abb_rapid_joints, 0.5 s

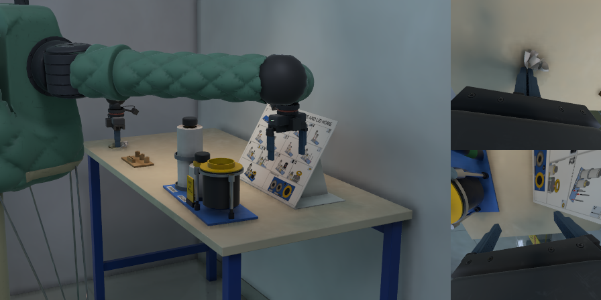R joints 94 65 -103 112 -93 80 -38, 702 -374 182, 0 0 -100, 100 -7 0, 110. L joints 86 72 -111 89 89 -65 -3, 717 652 15, 0 0 -100, -34 -94 0, 2. Torso joints 680. Base. Camera -720 -1828 697, 61 75 -24, 78 -63 0
T_ROB_R: MoveAbsJ [93.5,64.6,-102.5,112.5,-92.5,80.4,-38.2], vmax, fine, tool0;
T_ROB_R: g_MoveTo 109.6;
T_ROB_L: MoveAbsJ [85.9,72.2,-111.2,88.7,88.8,-64.7,-2.6], vmax, fine, tool0;
T_ROB_L: g_MoveTo 2.0;
Set_torso [679.5];
Set_base [0.0,0.0,0.0];

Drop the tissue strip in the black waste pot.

T_ROB_R: MoveAbsJ [93.5,64.6,-102.5,112.5,-92.6,80.4,-38.2], vmax, fine, tool0;
T_ROB_L: MoveAbsJ [87.6,73.4,-109.9,91.5,88.2,-67.5,-1.1], vmax, fine, tool0;
T_ROB_L: g_MoveTo 0.0;
Set_base [0.0,-0.1,0.0];
